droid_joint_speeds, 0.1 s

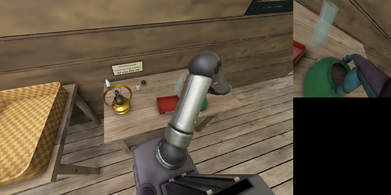R joints 40 43 -34 95 79 46 -100, 377 -449 94, 0 0 -100, 94 -34 0, 85, tips 15 -2 124, 24 97 125, 7 97 126, -10 42 56, -22 42 51. Torso joints 591. Base. Head -17 52. Camera 13 130 730, 59 -18 -79, -29 -96 0

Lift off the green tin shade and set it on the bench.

[0.02, 0.01, 0.00, -0.02, 0.00, 0.01, -0.01, 0.26, -0.012, -0.212, -0.003, 0.010, 0.119, -0.002, 0.003, 0.096, 0.002, 0.000, 0.000, 0.000, 0.000, 0.000, 0.000, -0.001, 0.000, 0.000, 0.00, 0.00, 0.00]
